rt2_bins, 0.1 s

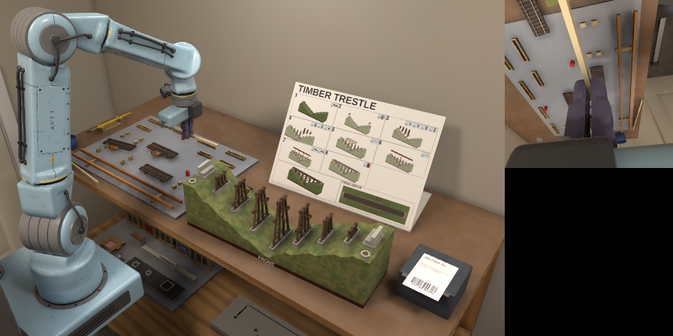R 452 -30 213, 1 1 -100, -100 -3 -1, 3. Base. Camera -320 -878 851, 64 53 -55, 63 -78 -2

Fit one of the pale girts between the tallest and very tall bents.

0 129 110 133 128 128 128 255 128 128 128
